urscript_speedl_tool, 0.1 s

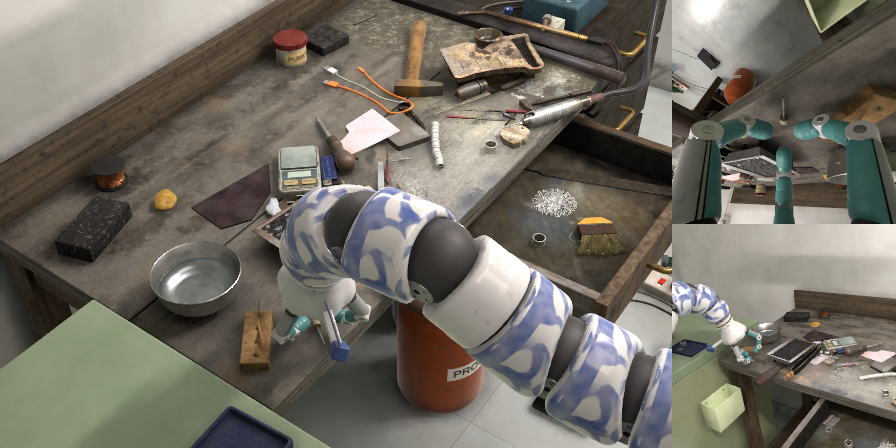R -65 812 781, -9 91 41, -96 -18 20, 27, tips 0 -22 132, 18 10 132, -19 11 132. Camera 837, -3 65 76, 100 5 0

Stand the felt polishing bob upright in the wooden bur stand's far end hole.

speedl(in_tool([-0.002, 0.009, -0.016, -0.26, 0.29, -1.25]), a=5)
rq_move(207)
set_thumb([0.000, 0.000, 0.000])
set_index([0.000, 0.000, 0.000])
set_middle([0.000, 0.000, 0.000])
